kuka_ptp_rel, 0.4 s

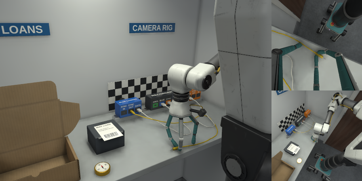R joints 79 38 -123 131 55 -71 15, 350 -102 12, 0 -5 -100, 4 100 -6, 47, tips 0 -69 199, 10 4 199, -10 3 199. Torso joints 467. Base. Camera -184 349 481, 85 -41 -33, -43 -90 1

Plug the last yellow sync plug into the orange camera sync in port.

PTP_REL {A1 0.01, A2 -0.07, A3 0.05, A4 -0.09, A5 0.12, A6 -0.01, A7 -0.05}
GRIP(45.4)
SET_index({index_x -7.8, index_y 3.7, index_z -0.5})
SET_middle({middle_x 7.1, middle_y 3.4, middle_z 0.8})
